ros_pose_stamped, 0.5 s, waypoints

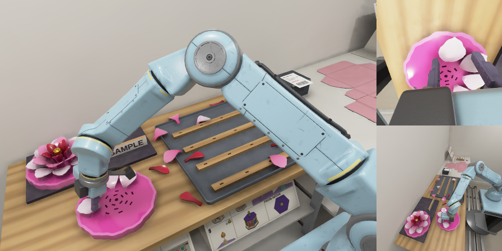R 494 450 60, 2 28 -96, 96 27 10, 57. Base. Camera -27 386 615, 74 -32 -59, -45 -89 -8
pose: {position: {x: 0.4936, y: 0.4496, z: 0.0596}, orientation: {x: -0.593, y: -0.793, z: -0.121, w: 0.078}}
gripper: {position: 0.0570}
base: {forward: 0.0000, left: 0.0000, turn_left: 0.000}

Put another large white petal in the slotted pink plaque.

pose: {position: {x: 0.5540, y: 0.3203, z: 0.0967}, orientation: {x: -0.618, y: -0.780, z: -0.060, w: 0.075}}
gripper: {position: 0.0600}
base: {forward: 0.0000, left: 0.0002, turn_left: 0.000}
